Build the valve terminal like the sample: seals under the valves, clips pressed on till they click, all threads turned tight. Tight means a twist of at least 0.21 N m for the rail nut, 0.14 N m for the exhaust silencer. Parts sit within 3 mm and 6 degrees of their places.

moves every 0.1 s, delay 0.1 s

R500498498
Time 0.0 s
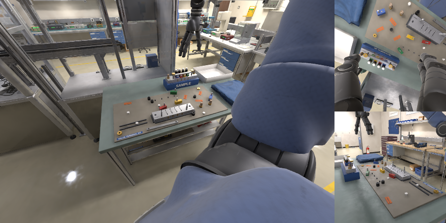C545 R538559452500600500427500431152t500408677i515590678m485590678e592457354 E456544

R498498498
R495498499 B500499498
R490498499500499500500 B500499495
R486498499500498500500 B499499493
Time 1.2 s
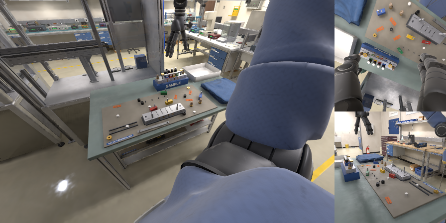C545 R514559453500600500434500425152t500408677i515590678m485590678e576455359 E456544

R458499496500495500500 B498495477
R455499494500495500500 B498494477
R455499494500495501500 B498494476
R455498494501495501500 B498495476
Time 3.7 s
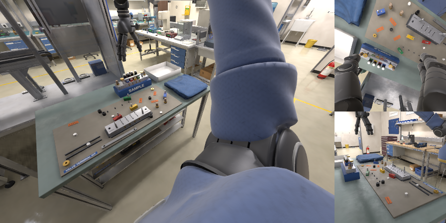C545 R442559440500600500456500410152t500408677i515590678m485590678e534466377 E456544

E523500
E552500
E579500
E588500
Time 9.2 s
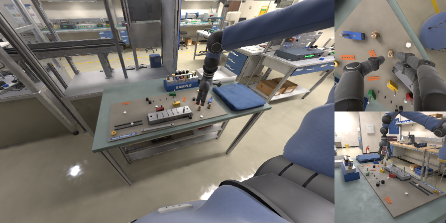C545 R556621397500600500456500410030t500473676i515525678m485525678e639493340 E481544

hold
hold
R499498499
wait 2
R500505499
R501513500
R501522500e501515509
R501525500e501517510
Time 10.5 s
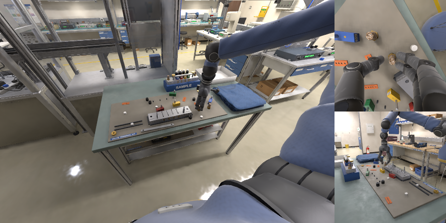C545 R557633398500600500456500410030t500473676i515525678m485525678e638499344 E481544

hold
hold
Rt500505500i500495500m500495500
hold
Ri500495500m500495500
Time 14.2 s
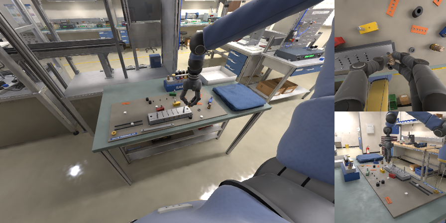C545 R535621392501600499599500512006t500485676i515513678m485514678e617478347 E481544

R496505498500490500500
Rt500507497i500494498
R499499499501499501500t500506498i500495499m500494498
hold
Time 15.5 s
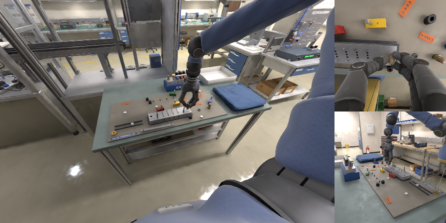C545 R533625392500600500596500527006t500484676i515513678m485514678e614479349 E481544

R499506499
R500505499
Rt500508497i500495498m500494498
Ri500494498m500493498
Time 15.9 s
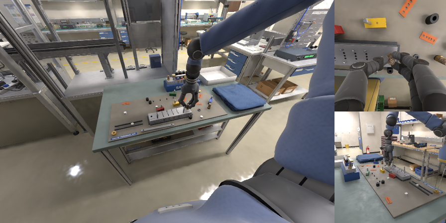C544 R533627393500600500596500527005t500485676i515512678m485513678e613479351 E481544

Rt500509496m500493497
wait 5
R500501499
R500499499
R500497499
R500496499
R500496499
hold
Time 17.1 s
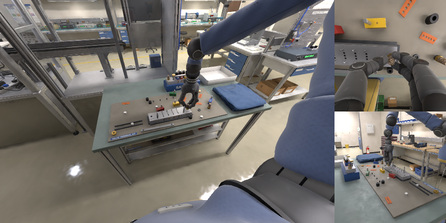C545 R533627392500600500596500527005t500484676i515512678m485513678e613479350 E481544

R500496499
hold
Rt500507498i500496498m500496499
hold
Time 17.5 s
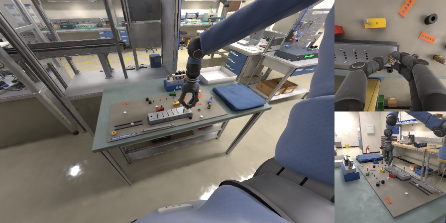C545 R533626392500600500596500526005t500485676i515512678m485513678e613479350 E481544

hold
R499499499m500495498
hold
R500499499
hold
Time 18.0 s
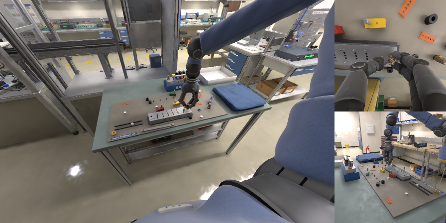C545 R533626393500600500596500526006t500485676i515513678m485514678e613479350 E481544

hold
R499500499500501500500
R499502499
R499503499
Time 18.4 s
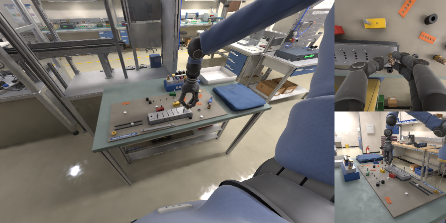C545 R533626393500600500597500526006t500485676i515513678m485513678e613479350 E481544

R500503499
R500503499t500507497i500495498m500494498
Rt500508496i500494498
Rt500509496m500493498
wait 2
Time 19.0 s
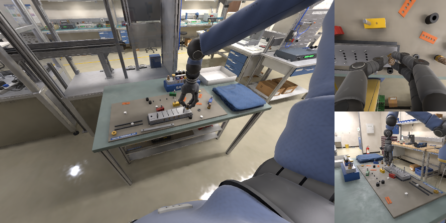C544 R533627393500600500597500526005t500485676i515512677m485513678e613480351 E481544

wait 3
R500501499
R500499499
R500497499
R499496499
hold
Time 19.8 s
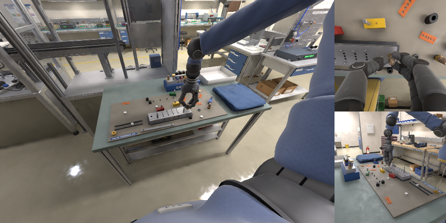C545 R533627393500600500597500526005t500485676i515512678m485513678e613479350 E481544

Rt500506498i500496499m500495499
Rm500495498
hold
Ri500495498
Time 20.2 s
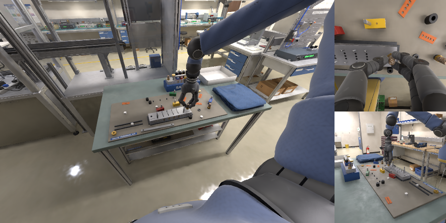C545 R533626393500600500597500526006t500485676i515513678m485513678e613479350 E481544

R500500498
R500502498500499500500
R499503499e504508504
R499503499e503508504
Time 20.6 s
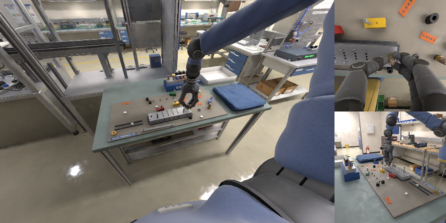C545 R533627392500600500596500527006t500485676i515512678m485513678e613479350 E481544

R500503499t500508497i500495498m500494498
Rt500509496i500494498
Rt500510496
Rm500493498
hold
R500502499
R500501499
R499501498
hold
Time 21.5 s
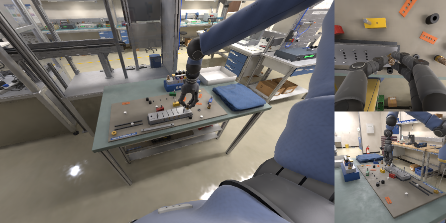C544 R533627393500600500596500527005t500485676i515512678m485513678e613480351 E481544

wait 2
R500501498
hold
R501501498
hold
R501501498
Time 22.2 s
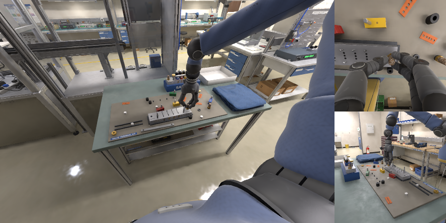C545 R533627392500600500596500527005t500485676i515512678m485513678e613480350 E481544

R501501499
hold
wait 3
R500501500
hold
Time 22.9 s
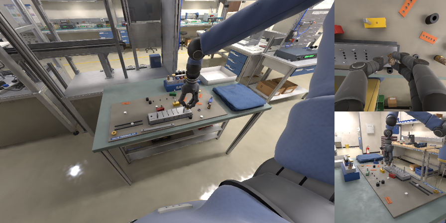C545 R533627393500600500596500527005t500485676i515512678m485513678e614480350 E481544

hold
R500501500
R499501500
hold
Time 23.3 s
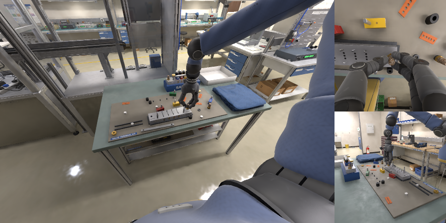C544 R533627393500600500596500527005t500485676i515512678m485513678e613480351 E481544

hold
hold
R499501499
hold
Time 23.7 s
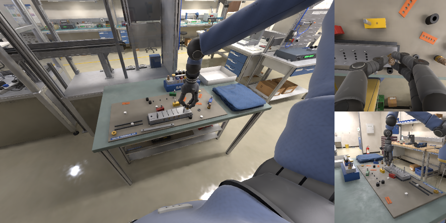C544 R533627393500600500596500527005t500485676i515512678m485513678e613480351 E481544

R499501499
R499501498
hold
R499501498
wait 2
R499501497
